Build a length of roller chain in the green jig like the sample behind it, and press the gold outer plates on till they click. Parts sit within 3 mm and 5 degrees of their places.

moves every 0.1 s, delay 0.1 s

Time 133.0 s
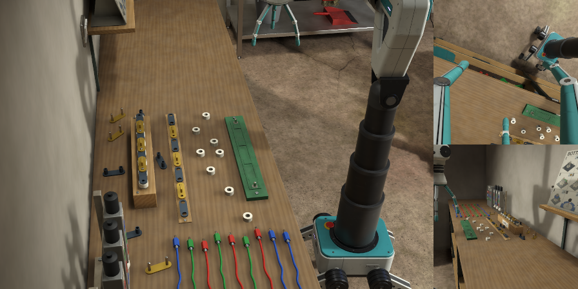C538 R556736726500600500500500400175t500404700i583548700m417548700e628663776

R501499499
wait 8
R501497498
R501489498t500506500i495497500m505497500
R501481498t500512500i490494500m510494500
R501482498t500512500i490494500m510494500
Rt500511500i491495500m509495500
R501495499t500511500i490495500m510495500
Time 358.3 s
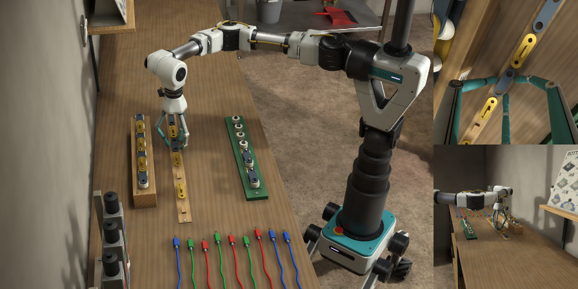C538 R464789627500600500599500515042t500473700i523514699m477514699e513722702

hold
hold
Rt500503500i498499500m502498500
Rt500505500i496497500m504497500
Rt500505500
Rt500505500i496497500m504498500
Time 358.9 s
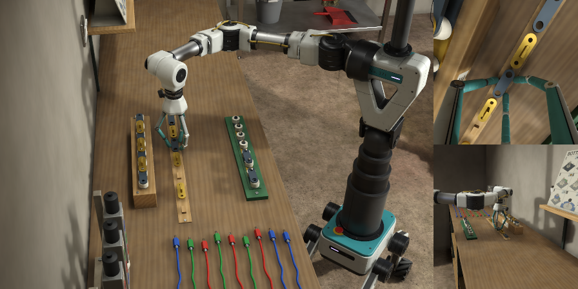C538 R465790627500600500599500515035t500476700i521512699m479512699e513722702

Rt500501500i496498500m504498500
Ri499500500m504497500
Ri501500500m504497500
Rm504497500
Rt500507498i493495498m505496498
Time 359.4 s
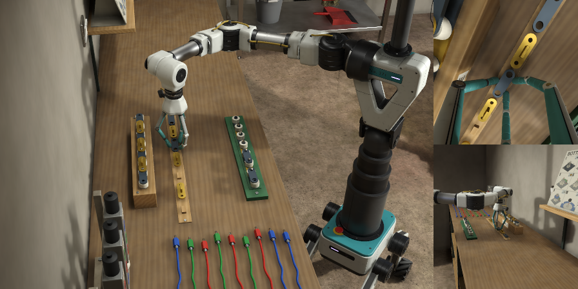C538 R464790627500600500599500515031t500476700i519512700m483511700e513722702

Rt500512496i486492495m510493495
R501498500t500516495i481489493m515490493
R501495500t500516495i488490495m513489494
R502490500t500516495i495490497m508488496
R504481500t500514496i493491497m507491497
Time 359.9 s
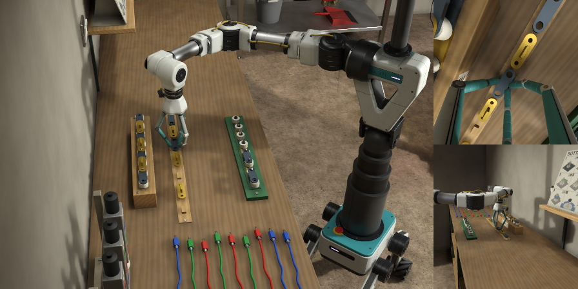C538 R464789627500600500599500515018t500478699i508510696m492510697e513722702

R511473500m508491497
R529470501
R549472501
R564477501
R571480501
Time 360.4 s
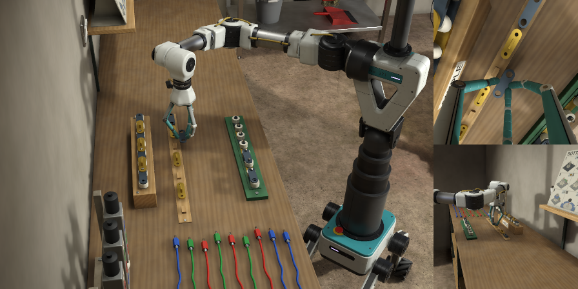C538 R474779627499600500599501515017t500478699i507509696m494510697e514720705

R574483501
R574485502
R575487502
R574489502
R571495501
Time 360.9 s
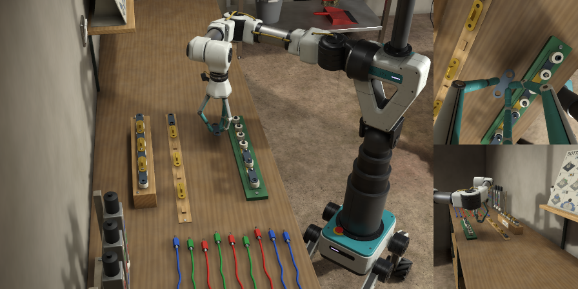C538 R504773628499600500599501515017t500478699i507509696m494510697e519718713

R563502501
R544513501
R524520501m505490497
R509518500
hold
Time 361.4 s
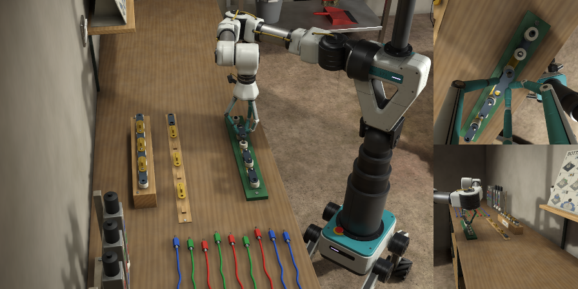C538 R524777628499600500599501515017t500478699i507509696m494509697e520718716

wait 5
R501499500
hold
hold
R501500500
R501501500500499500500
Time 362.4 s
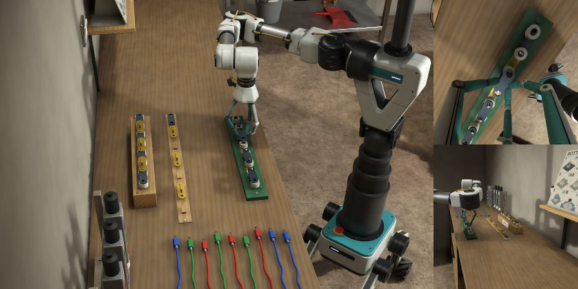C538 R524779628500600500599500515017t500478699i506509696m494509697e520718716

R501502500
R501503500
R501504500
R501505500
R502505500
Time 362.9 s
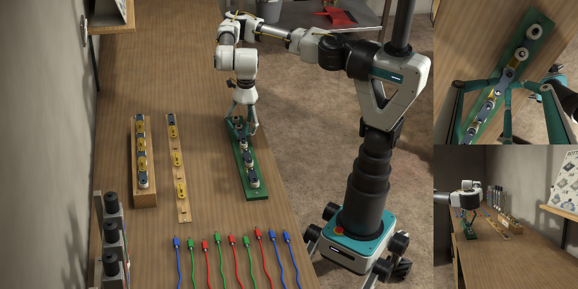C538 R523780628500600500599500515017t500478699i506509696m494509697e520718716

R502505500
R502503500
Ri494490497m505489497
hold
hold
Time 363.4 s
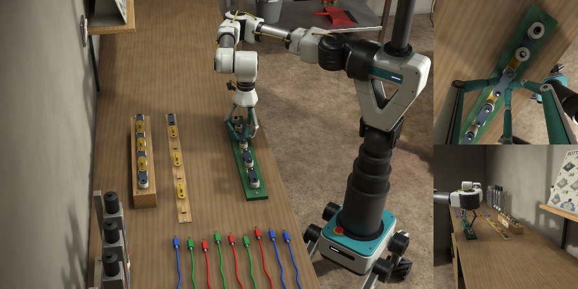C538 R524783628500600500599500515017t500478699i507509696m494509697e520719716

R501500500t500507498i497495498m502495498
R501501500t500501500i500501500m501500500
Rt500499500i501501500m499501500
R501499500t500499500i502501500m498501500
R501495500t500498500i503500500m497500500
R502491500t500497500i503501500m497501500
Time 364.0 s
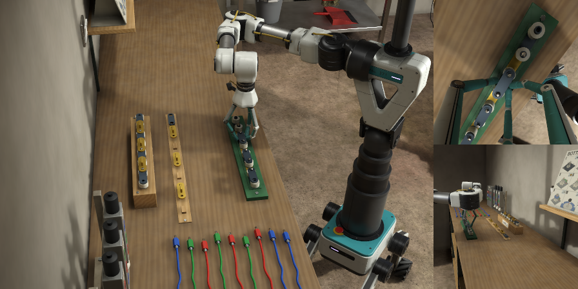C538 R523783628500600500599500515021t500476699i508511697m493511697e520719716

R502488500t500494500i511503501m489503501
R501484500i512503502m487503502
R496474503t500498500i511502502m488502502
R488466508t500502500
R469472519i503500501m497500501
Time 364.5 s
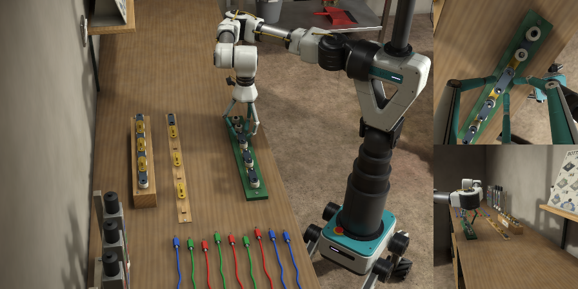C538 R523777629500600500599500515041t500470699i521514699m479514699e520718716

R451485530
R437498538
R432505541i501500500
R431508542e515497520
R431510542e511499514
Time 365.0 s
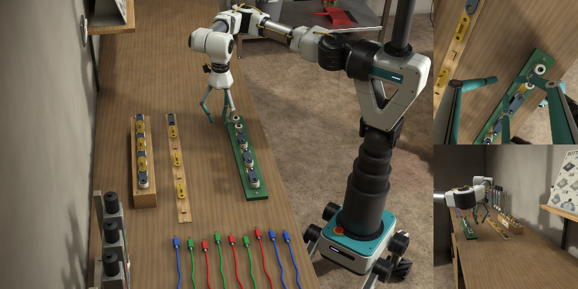C538 R500773641501600500599499515042t500472699i523514699m477514699e526716724

R432511542500501501500e506502508
R432512541
R434513540
R436513538
R448513532
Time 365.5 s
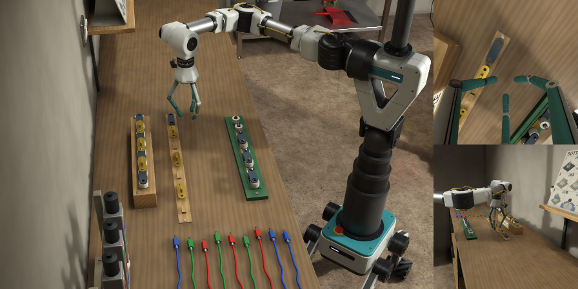C538 R471778658501600500599499515042t500472699i524514699m477514699e528716727

R461511524
R478507515
hold
hold
hold
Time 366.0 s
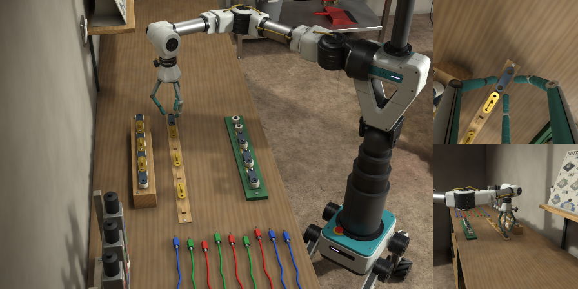C538 R458782666501600500599499515042t500472699i524514699m477514699e526716725

R502499500500500501500
hold
hold
hold
R503506500
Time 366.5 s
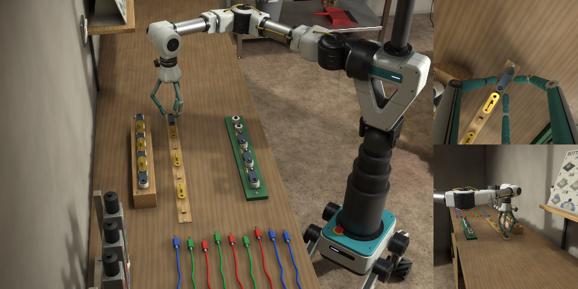C538 R458782666500600500599500515042t500472699i524514699m477514699e526716725

R504514500
R504518500
R502516500
R501511500
R502507501
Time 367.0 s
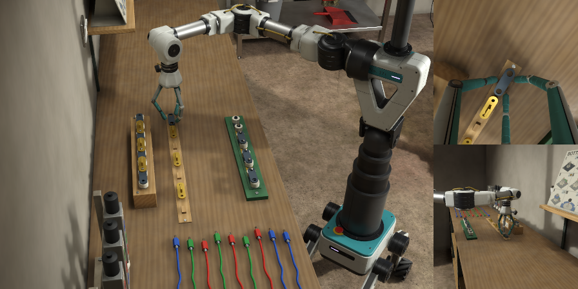C538 R458788666500600500599500515042t500472699i524514699m477514699e527716725

R502503500
hold
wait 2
Rt500504500i496497500m504497500
hold
Rt500504500
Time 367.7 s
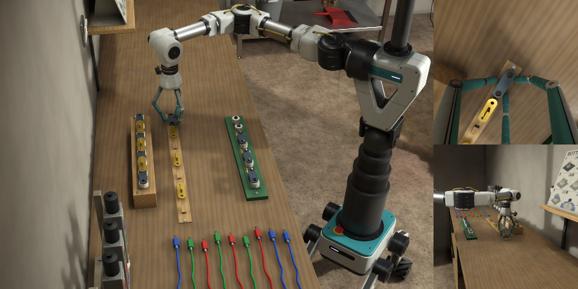C538 R458790666500600500599500515042t500473699i524514699m477514699e527716726

Rt500504500i496498500m504498500
Rt500505500i496498500m504498500
Rt500499500m504497500
Ri496497500m499500500
Ri496496500
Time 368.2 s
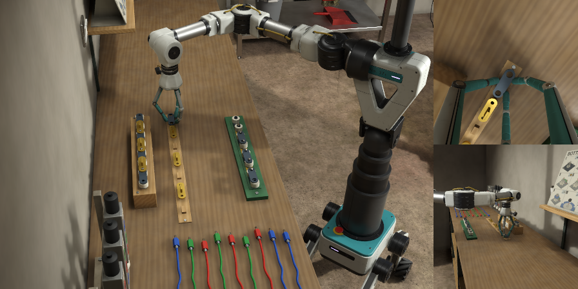C538 R458790666500600500599500515030t500476700i517511700m483511700e527716726

Ri496497500
Rt500503499i498498499m503498499
Rt500509498i492495497m511493497
Rt500514496i486492494m517490494
R501497500t500515495i485490493m515490494
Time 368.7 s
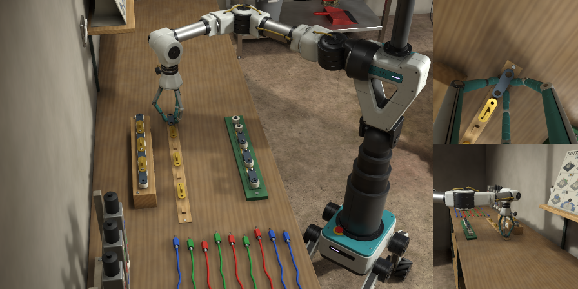C538 R458790666500600500599500515024t500476699i512509699m486509699e527716726

R501493500t500516495i488488494m509491496
R503486500i495488497m504490498
R507476499t500514496i497487497m503490498
R521471496i498486498m503489498
R541472492
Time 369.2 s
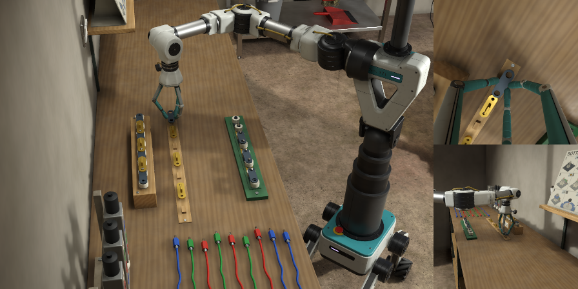C538 R459786666500600500599500515017t500477699i506508697m492508697e527716726

R559476488t500515496i498486497m502489498e518496520
R570480485500499500500e520496521
R574482484t500516496i498486497m500489498e519498519
R576484484e518497517
R576486484e517498516
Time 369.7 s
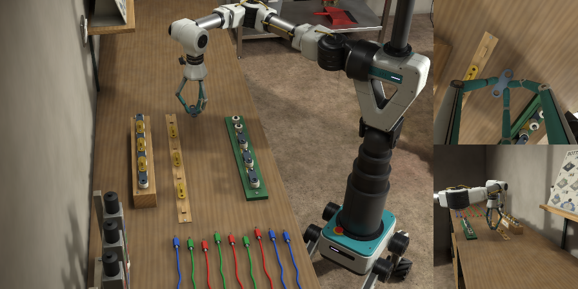C538 R481777662499600500599501515017t500475699i507506697m492507697e534714734

R576488484i490492495m510493495e514497512
R574492484500499499500e511499509
R572496484
R559505488i493490496m506491497
R537516493
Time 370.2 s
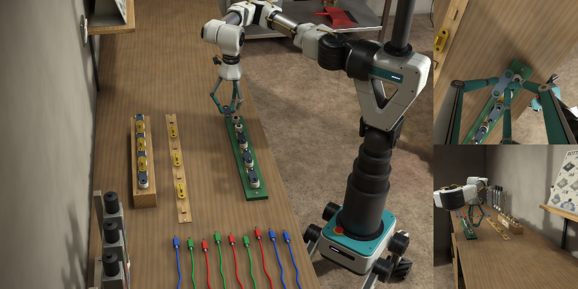C538 R514773655498600500599502516015t500476699i505508697m494508696e540713739

R517520497
Ri494488496m506490497
R502506500
hold
R501499500
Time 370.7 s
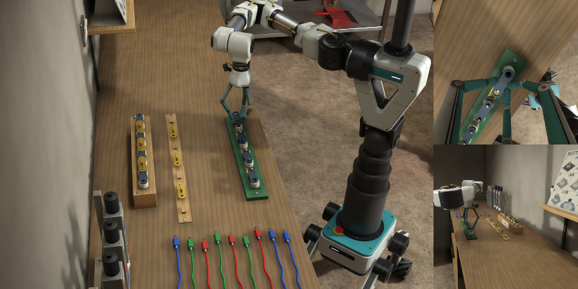C538 R520779653499600500599501516015t500476699i505507697m494507697e541713740

hold
Rm505489497
R502499500500499500500
R503500501500498500500
R503502501
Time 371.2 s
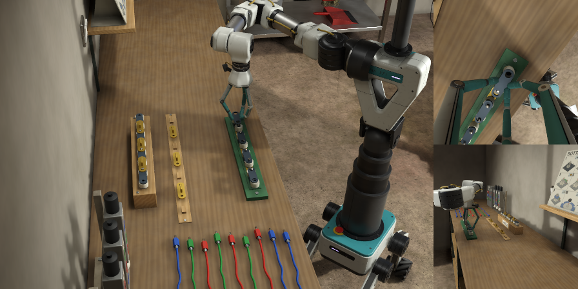C538 R520779653500600500599500517015t500476699i505507697m494507697e541713740

R502504501i495488496
R502505500
R502505500
R502505500
R501505500
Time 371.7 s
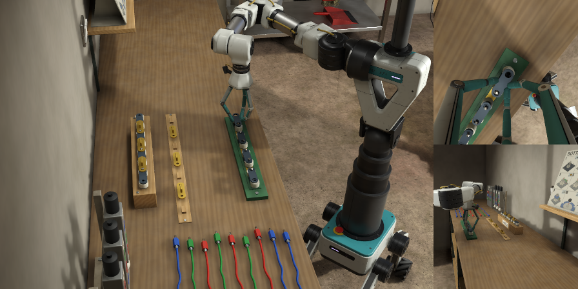C538 R521781654500600500598500518015t500476699i505507697m494507697e541712740

Ri496488497m504489497
hold
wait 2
R502498500
R502497500
hold
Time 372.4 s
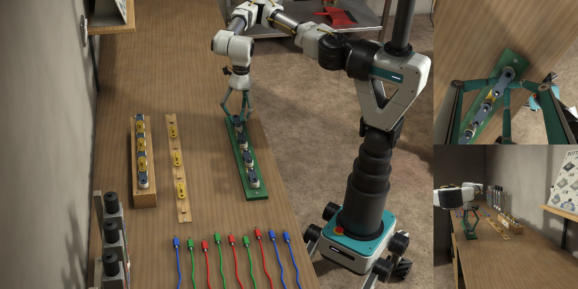C538 R521782654500600500598500518015t500476699i505507697m494507697e541712740

Ri496487496m503489497
R502500500
R502501500
R502502500
hold
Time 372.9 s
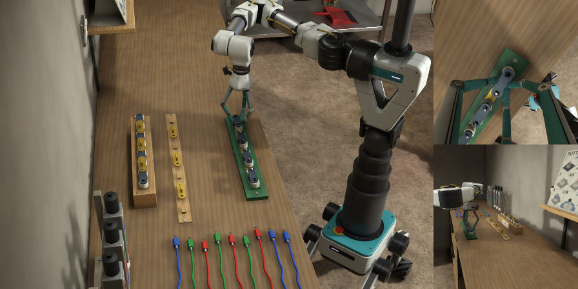C538 R521782654500600500598500518015t500475699i506506697m494506697e541712740

Rt500517495i497488497m502490498
R501499500
hold
hold
hold
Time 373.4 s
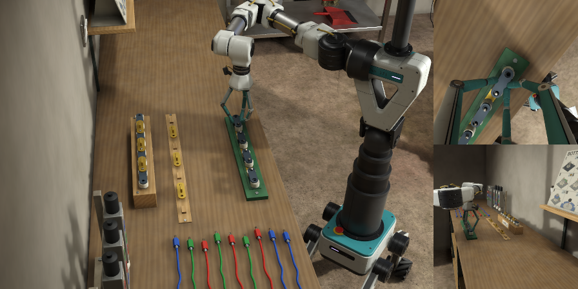C538 R521783654500600500598500518015t500475699i505506697m494506697e541712740

hold
Ri498488498m501490498
R501499500
R501498500
R501497500
R502497500
hold
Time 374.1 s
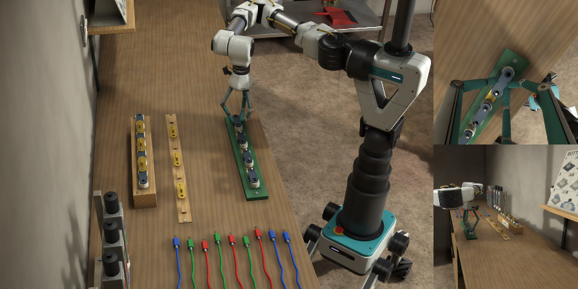C538 R521782654500600500598500518016t500475699i506506697m493506697e541712740

R502500500
R502502500
hold
hold
hold
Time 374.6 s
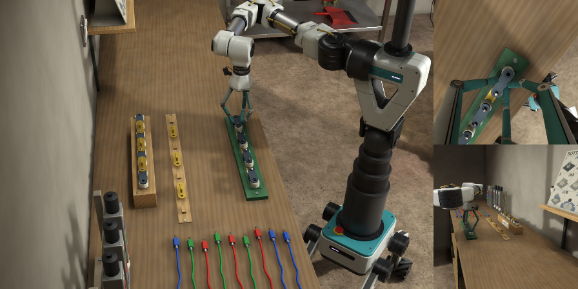C538 R521783654500600500598500518016t500475699i506506697m493506697e541712740

hold
R501500500t500509498i499494499m500494499
Rt500501500i500500501m500500501
Rt500499500i501500500m499500500
R502498500t500498500i502500500m499501500
R502495500i503500499m498500499
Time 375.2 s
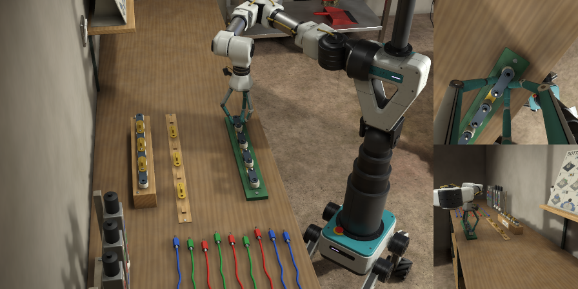C538 R521783654500600500598500518019t500473700i506508698m493507697e541712740

R502492500t500498500i503501500m497501500
R501488500t500492500i515507501m486506501
R501484499t500491500i518508502m484508502
R502475495t500495500m486506502
R503469487t500501500m492503501
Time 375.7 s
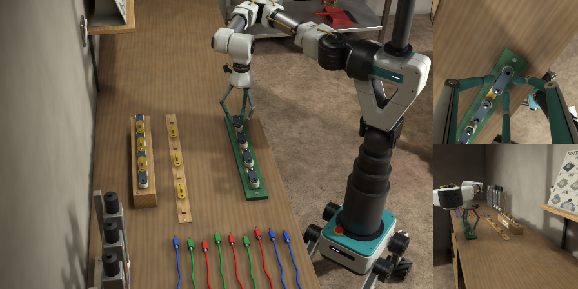C538 R521779654500600500598500518046t500464700i523514699m478514698e541712740

R506476468500501500500t500503500
R508489449t500504500i501500500
R510502438500502500500
R510508437
R509510449500502500500
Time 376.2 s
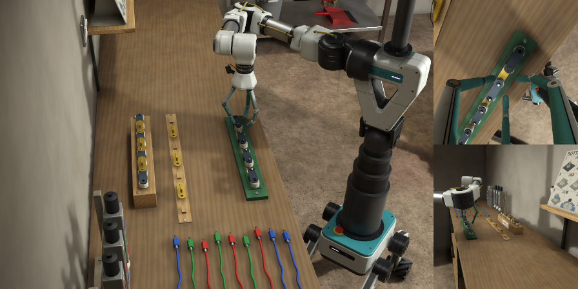C538 R523774637500600500599500516049t500468700i527516699m473515699e528715727

R507510463
R505508479
hold
hold
hold
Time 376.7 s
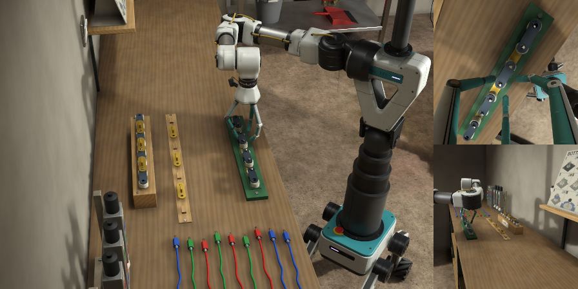C538 R525777625500600500599500515049t500469700i527515699m473515699e518719712

hold
R501500500
R501502500
R502504500
R502506500
R502506500
R501506500
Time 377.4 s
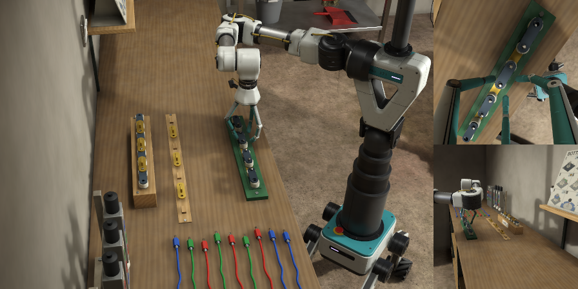C538 R525779625500600500599500515049t500469700i527515699m473515699e518719712

R501506500
R502504500
R503503500
R504500500
R504500500
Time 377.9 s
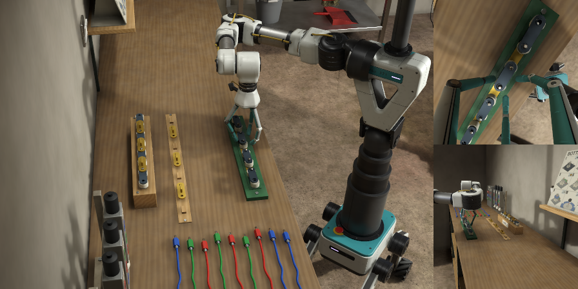C538 R525781625500600500599500515049t500469700i527515699m473515699e518720712

R504499500
R504499500
hold
hold
hold
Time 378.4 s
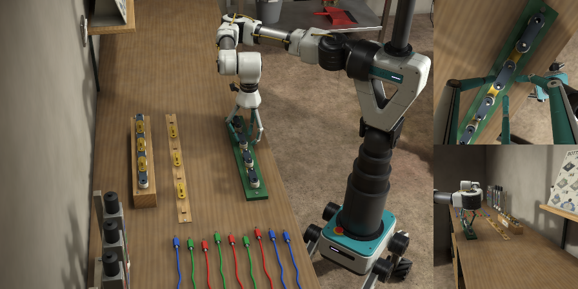C538 R526782625500600500599500515049t500469700i527515699m473515699e518720712

R502494500
R502489500
R502479500
R502472495
R504475477
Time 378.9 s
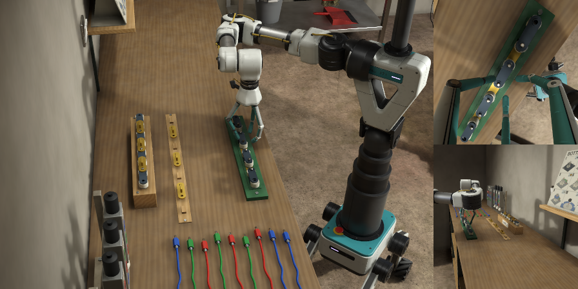C538 R526778625500600500599500515049t500469700i527516699m473515699e518719712

R506483455e477506450
R508493438e474508433
R509499430e476508427
R510501429e482508426
R510504430e487508429
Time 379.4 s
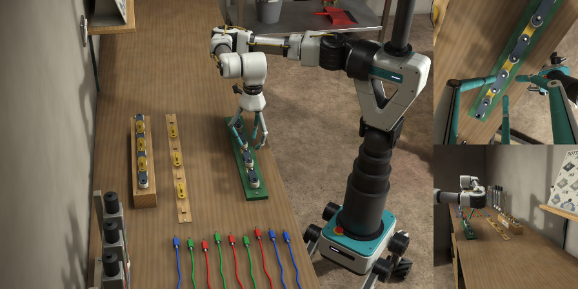C538 R528773605500600500599500515049t500469700i527515699m473515699e509722691

R509505431499499501500
R509507436
R508507448
R506507462
R504505478
